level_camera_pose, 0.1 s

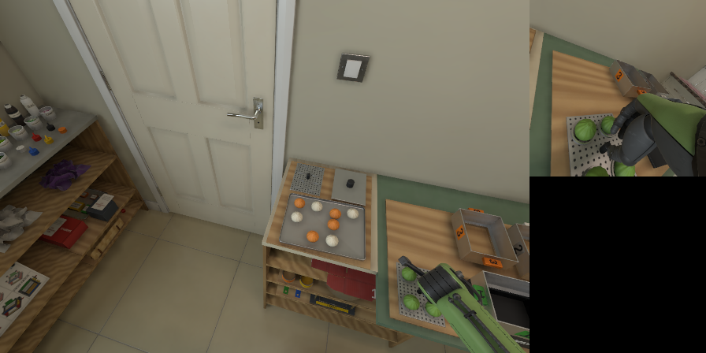R 465 752 264, 4 100 2, 87 -4 50, 18, tips 15 30 124, 24 63 125, 6 63 125, -10 40 66. Base. Camera 821, 0 74 67, 100 0 0
R616688316504600502587496550018t500500500i500500500m500500500r500500500 B500500500

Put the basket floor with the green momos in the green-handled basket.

R616689316504600502586496550019
